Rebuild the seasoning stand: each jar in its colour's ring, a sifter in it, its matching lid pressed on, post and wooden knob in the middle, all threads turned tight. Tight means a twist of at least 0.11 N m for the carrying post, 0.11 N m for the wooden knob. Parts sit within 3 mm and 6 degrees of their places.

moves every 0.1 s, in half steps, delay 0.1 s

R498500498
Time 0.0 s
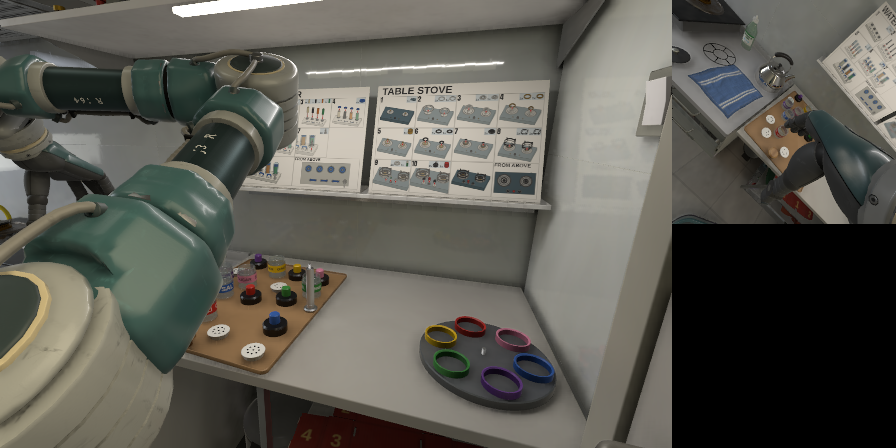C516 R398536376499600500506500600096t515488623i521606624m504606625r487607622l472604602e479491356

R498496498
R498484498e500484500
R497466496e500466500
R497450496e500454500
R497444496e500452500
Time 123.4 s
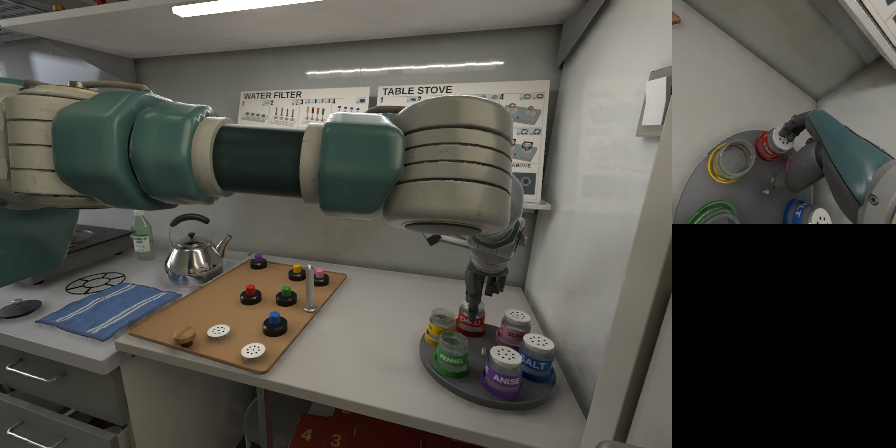C516 R576587403501600503540497591058t515510624i524583626m506583625r490540566l479539560e525508317

R495504497
R495492497i500500499m500502501
R491476498
R482462500496498501500
R451454500498492500500i500500501m500499500
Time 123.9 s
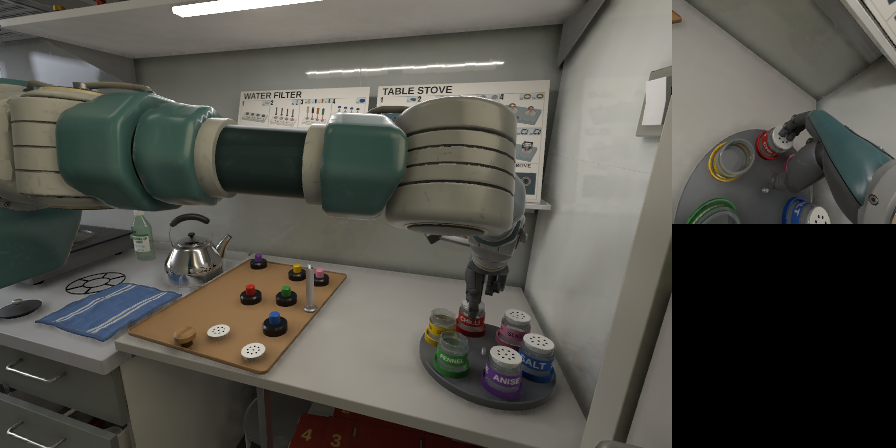C516 R576585403500600501540499592059t515510624i524583625m506585626r490540566l479539560e525507315

R419458503500484500500
R396474503500478500500
R386494504500472500500
R384510504500470502500
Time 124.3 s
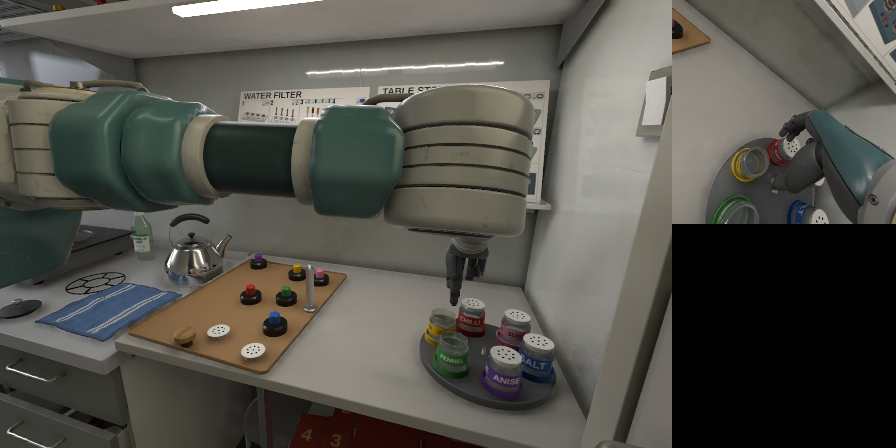C516 R560578404500600500529500596059t515510624i524583626m506584626r490540566l479539560e523506307

R384516504500468502500
R384518504500468502500
R384516502500468500500
R384516502500470500500
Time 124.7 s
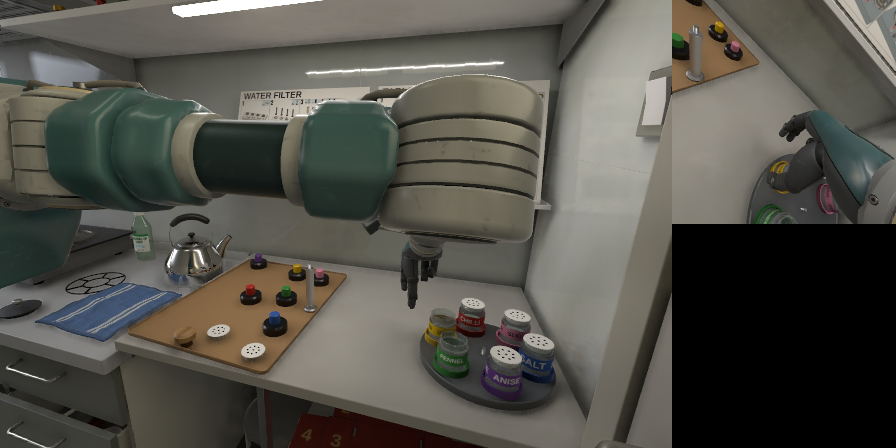C516 R538581405500600500508500600059t515510624i524583626m506584626r490540566l479539560e522506305

R384516502500470500500
R384516504500468502500
R384516504500468502500
R384518504500468502500
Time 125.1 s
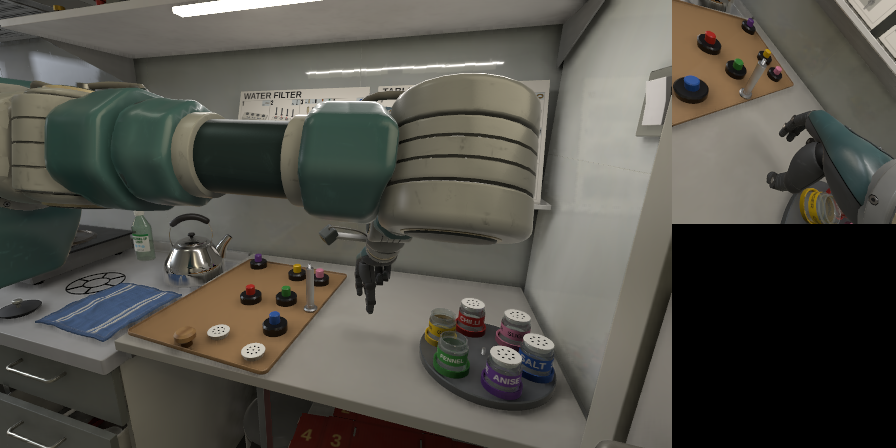C516 R515585406500600500486500599059t515510624i524583626m506584626r490540566l479539560e523506307

R382518504500470500500
R384516504500470500500
R384516504500470500500
R386516504500468500500e510506559
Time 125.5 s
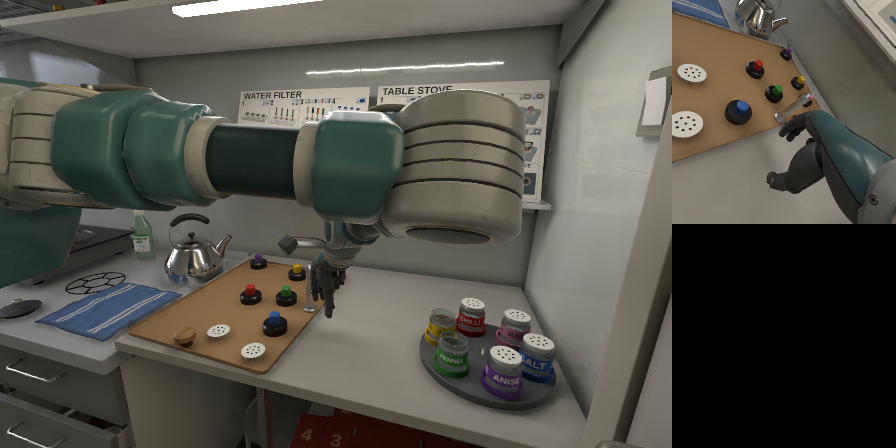C516 R492588407500600500465500594059t515510624i524583626m506584626r490540566l479539560e524509314

R384518502500468500500e511500569
R386516504500468500500e506506576
R384518502498470500500
R384516502498470502500
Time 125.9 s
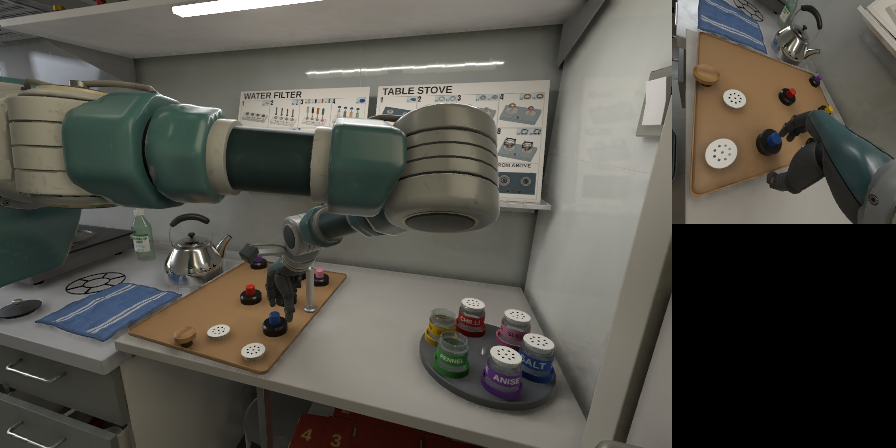C516 R473592409501600500448500585059t515510624i524583626m506584626r490540566l479539560e526510326

R386518502500470502500
R388522503500474500500
R396526503502478500500
R421528502
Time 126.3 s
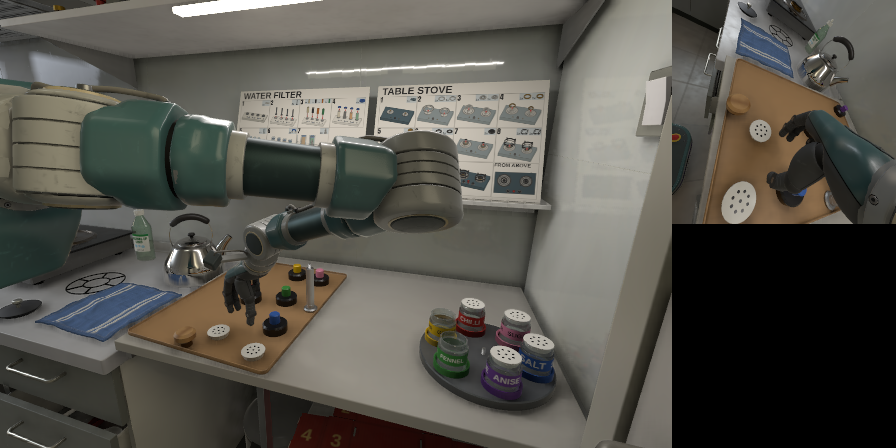C516 R450596410500600500432500573059t515510624i524583626m506584626r490540566l479539560e524516344

R449526501
R477516497500500500500
R491506498
hold
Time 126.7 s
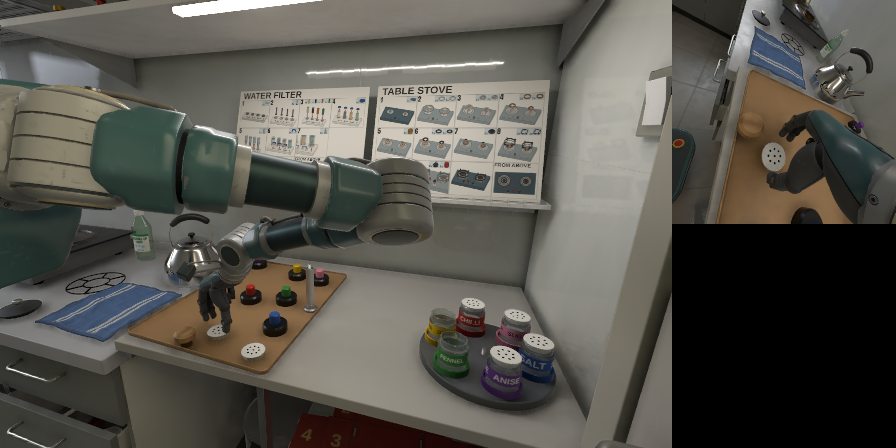C516 R439601410500600500428500569059t515510624i524583626m506584626r490540566l479539560e521523353

hold
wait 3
R500500498
hold
hold
